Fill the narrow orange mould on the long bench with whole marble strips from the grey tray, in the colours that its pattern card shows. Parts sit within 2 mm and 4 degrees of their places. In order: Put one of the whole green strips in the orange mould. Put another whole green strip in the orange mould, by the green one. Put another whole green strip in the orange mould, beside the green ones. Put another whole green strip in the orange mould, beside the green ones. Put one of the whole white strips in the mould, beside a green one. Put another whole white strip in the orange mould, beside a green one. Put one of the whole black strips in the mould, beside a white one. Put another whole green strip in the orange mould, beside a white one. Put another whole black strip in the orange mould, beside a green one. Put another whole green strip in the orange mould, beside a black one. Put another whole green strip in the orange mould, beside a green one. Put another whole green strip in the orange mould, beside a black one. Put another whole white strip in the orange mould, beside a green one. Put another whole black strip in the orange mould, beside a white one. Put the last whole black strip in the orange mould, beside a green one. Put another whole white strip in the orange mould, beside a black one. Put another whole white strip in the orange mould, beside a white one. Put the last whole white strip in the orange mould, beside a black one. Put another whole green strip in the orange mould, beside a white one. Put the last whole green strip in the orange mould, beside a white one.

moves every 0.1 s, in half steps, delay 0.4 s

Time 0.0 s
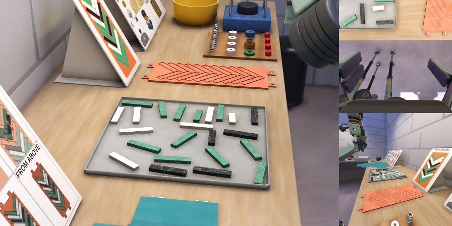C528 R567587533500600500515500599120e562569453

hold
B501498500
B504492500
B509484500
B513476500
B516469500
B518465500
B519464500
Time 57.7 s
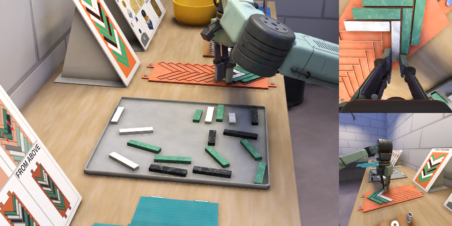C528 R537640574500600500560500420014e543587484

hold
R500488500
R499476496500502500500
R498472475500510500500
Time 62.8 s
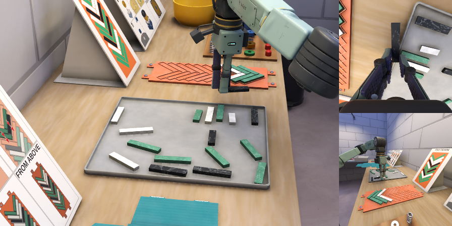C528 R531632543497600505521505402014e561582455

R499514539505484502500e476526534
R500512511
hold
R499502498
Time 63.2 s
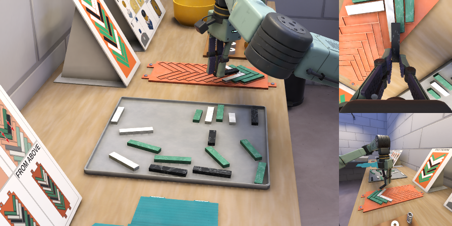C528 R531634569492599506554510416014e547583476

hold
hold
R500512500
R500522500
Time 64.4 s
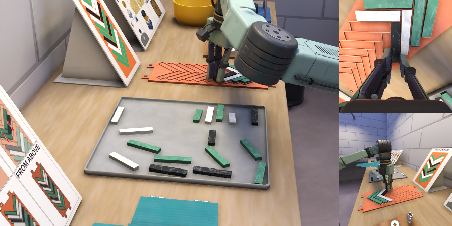C528 R531640574493599508560510420014e543589480

R498500501500500500500
hold
hold
R499502498500500500510
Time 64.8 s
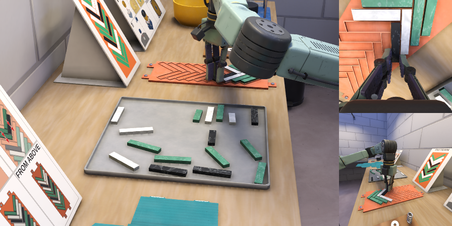C528 R531640575500600500560500420014e542588485

R499502498500500500507
R500500500
hold
hold
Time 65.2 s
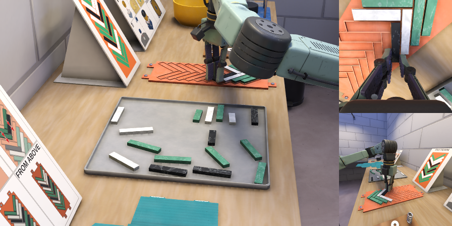C528 R531640575500600500560500420015e541588486

R500488500
R499476496500502500500
R500474475500514500500
R500478445500526500500
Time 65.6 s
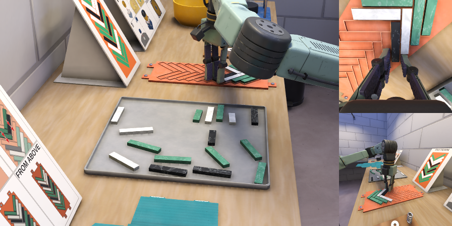C528 R530640574500600500560500420022e541588485

R498482411500542500500e524520424
R497482389500554500500e536526404
R496484374500562500500e558506395
R495488366497566499500e575492393
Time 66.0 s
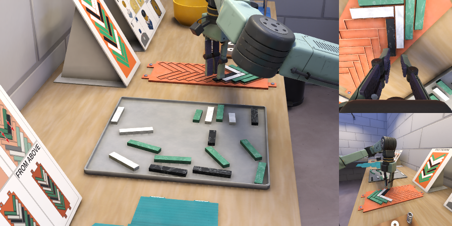C528 R530636571500600500554500416022e543587484

R496490362497568499500e584498396
R497494365499566498500e590498407
R496498363499566498500e600492416
R497500365497566499500e597504425
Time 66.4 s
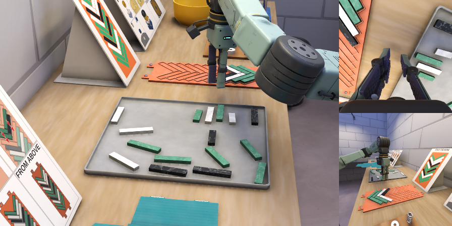C528 R530632545499600500514500401022e551590463

R496504363498568501500e600506435
R496508362498568501500e602496447
R496512362497568499500e595498458
R497514372497564499500e580508468
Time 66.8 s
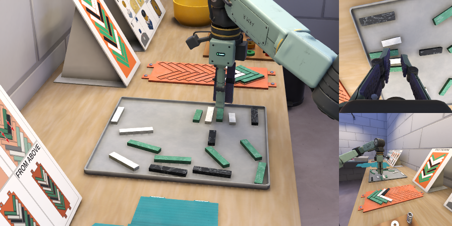C528 R529631516500600500465500406022e571590442

R496516393500554500500e564508477
R498516422500540500500e549494489
R498514458498520501500e525490498
R498510488498506501500e506496500
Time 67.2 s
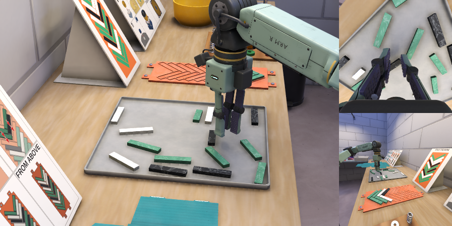C528 R528633486500600500424500435022e593591430

R500506500
hold
hold
hold
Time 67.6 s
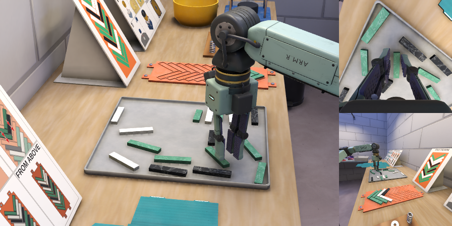C528 R528636472500600500410500456022e604591426

R499512503
R499520503
R500518500
R500514500
hold
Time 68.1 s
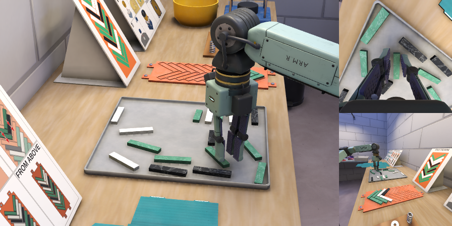C528 R528636472500600500410500456022e604591426

R500502500
R500500500500500500479
hold
hold
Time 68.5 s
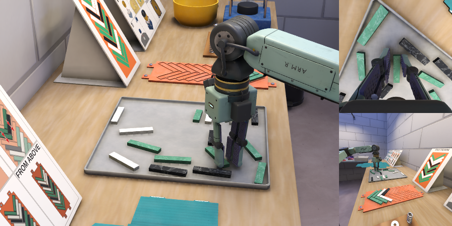C528 R528640472500600500410500456022e604593426

hold
hold
hold
hold
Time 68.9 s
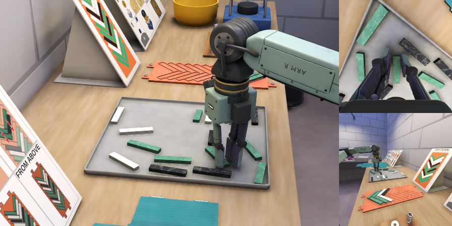C528 R528641472500600500410500456018e604593426

hold
R500482500
R501466504500502500500
R502470525499516498500
R502482552499536498500
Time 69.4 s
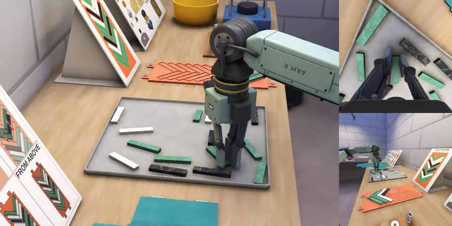C528 R528641472500600500410500456015e604593426

R500490585499558496500
R502490607499572496500
R504490624499580496500
R504490630501586496500
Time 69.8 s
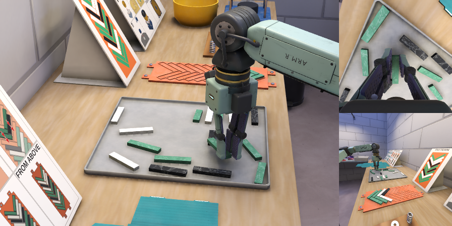C528 R528635474500600500408500460014e603591427

R504492630501586496500
R503494628499586496500
R504496630499588498500
R503498628499584498500
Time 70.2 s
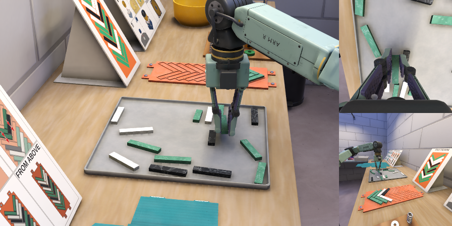C528 R528633496502600498401503511014e587590433

R504500630497586499500e417486601
R502502631497588499500e434468608
R501502629498586501500e441478610
R502504631498588501500e441500616
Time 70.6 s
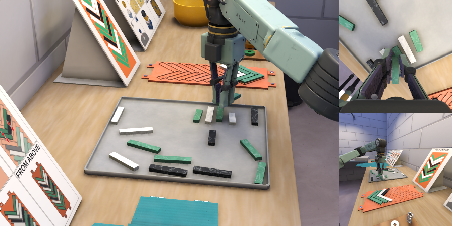C528 R529632525503600494429506570014e564589448

R501506629498586501500e450512615
R502508631499586503500e459514618
R502508633501586504500
R502510625501584504500
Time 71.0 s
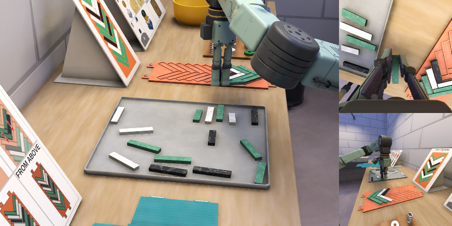C528 R530632554499600491487509599014e548585472

R499510600501568502500
R499512575501550502500
R498512537501524504500
R498510511
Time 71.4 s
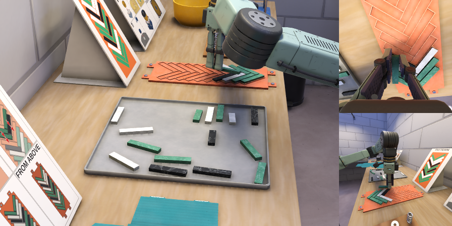C528 R531633583493599491551511585014e539588499

hold
hold
hold
hold
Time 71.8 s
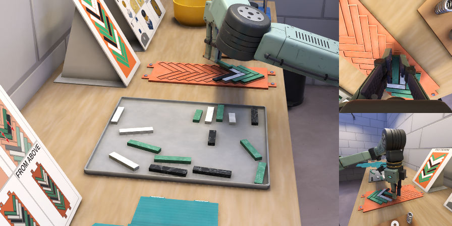C528 R531636600489599494579513560014e537590514

R497512499
R497522499501500497500
R501518497499500498500
R505508496497500497500
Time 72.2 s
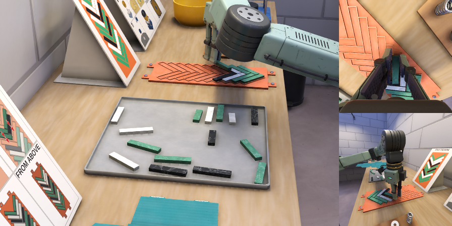C528 R531636600488599495579513560014e537591514

R506504500498500494500
R503504503503500490500
R501506502508500487500
R493506498511500483500
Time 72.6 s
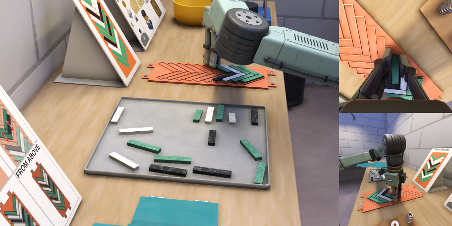C528 R531639599489599494579512560014e536592513

hold
hold
R498502501500500500500
hold
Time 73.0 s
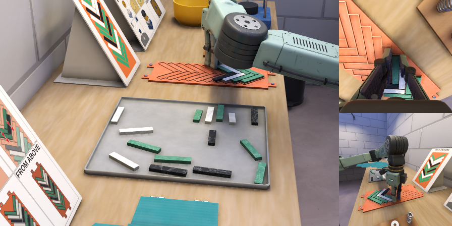C528 R531640599497600498580504560014e536595513

R497504499500500500510
R497504499500500500507
hold
R501502502
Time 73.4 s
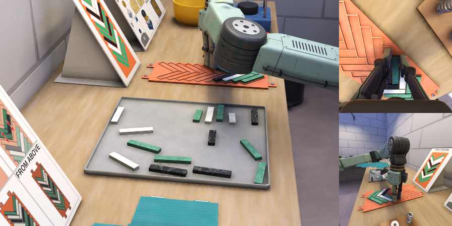C528 R531640599501600500580499560014e535597511

R501500502
R500490500
R501478496500496500500
R505474479500482500500
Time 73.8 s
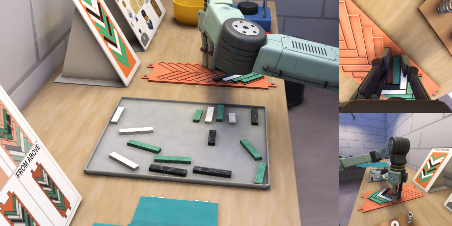C528 R530640599501600500580499560021e535597511

R510476456498464501500
R515480429500442500500
R519482409500424500500
R520484395500414500500
